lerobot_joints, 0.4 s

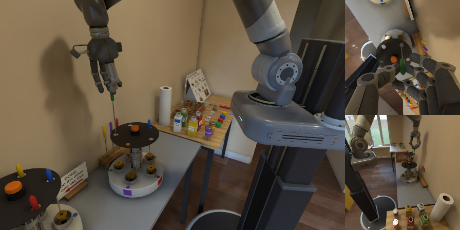R joints -8 29 -9 89 -23 78 28, 628 -14 456, -7 -10 -99, 65 -76 3, 8, tips 0 -16 176, 30 24 178, 0 16 178, -30 -12 158. Torso joints 934. Base. Camera 369 643 677, 3 -90 -44, -100 -6 5
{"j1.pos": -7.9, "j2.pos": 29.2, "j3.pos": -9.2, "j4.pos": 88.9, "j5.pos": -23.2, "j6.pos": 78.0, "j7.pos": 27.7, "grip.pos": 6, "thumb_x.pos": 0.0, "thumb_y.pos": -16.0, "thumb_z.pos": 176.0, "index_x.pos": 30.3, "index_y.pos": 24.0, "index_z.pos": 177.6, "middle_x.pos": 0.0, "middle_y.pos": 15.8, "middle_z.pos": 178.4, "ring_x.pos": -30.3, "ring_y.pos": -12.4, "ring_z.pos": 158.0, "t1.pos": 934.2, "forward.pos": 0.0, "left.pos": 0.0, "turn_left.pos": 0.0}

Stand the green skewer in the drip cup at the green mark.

{"j1.pos": -7.6, "j2.pos": 34.1, "j3.pos": -8.6, "j4.pos": 93.1, "j5.pos": -18.9, "j6.pos": 66.6, "j7.pos": 32.0, "grip.pos": 0, "thumb_x.pos": 0.0, "thumb_y.pos": -11.1, "thumb_z.pos": 174.1, "index_x.pos": 30.3, "index_y.pos": 23.9, "index_z.pos": 177.7, "middle_x.pos": 0.0, "middle_y.pos": 8.6, "middle_z.pos": 175.6, "ring_x.pos": -30.3, "ring_y.pos": -12.6, "ring_z.pos": 157.7, "t1.pos": 934.2, "forward.pos": 0.0, "left.pos": 0.0, "turn_left.pos": 0.0}
